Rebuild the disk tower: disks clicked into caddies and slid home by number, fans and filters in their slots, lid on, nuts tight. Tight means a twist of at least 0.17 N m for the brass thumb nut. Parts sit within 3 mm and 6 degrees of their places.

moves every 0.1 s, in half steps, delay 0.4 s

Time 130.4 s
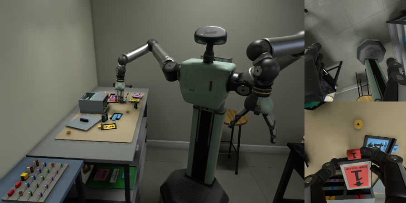C523 R438646615494600496504496400065t500458644i523518644m500540647r477539647e500546655 L595593415500600500417500555126t500576645i523426647m500426647r477426647e654517461

R488496508i500494499
R497496509501502502500
R497496499501512502500
R492496488501522502500
R483498486500520500500
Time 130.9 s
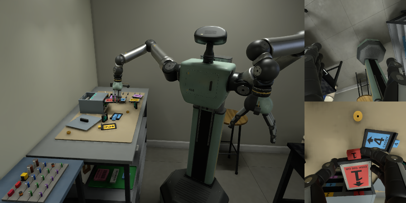C523 R432647615495600495504495400065t500458644i523518644m500540647r477539647e496547654 L595593415500600500417500555126t500576645i523426647m500426647r477426647e654517461

R478500490500514500500
R486498496
hold
R504496501
hold
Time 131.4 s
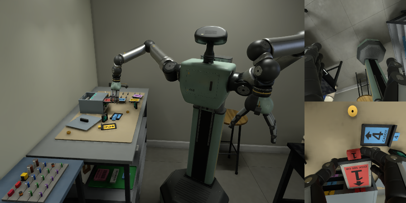C523 R429646614494600496494495400065t500458644i523518644m500541647r477539647e493548653 L595593414500600500417500555126t500576645i523426647m500426647r477426647e654517461

hold
hold
R482498502
R461500504
R453502504
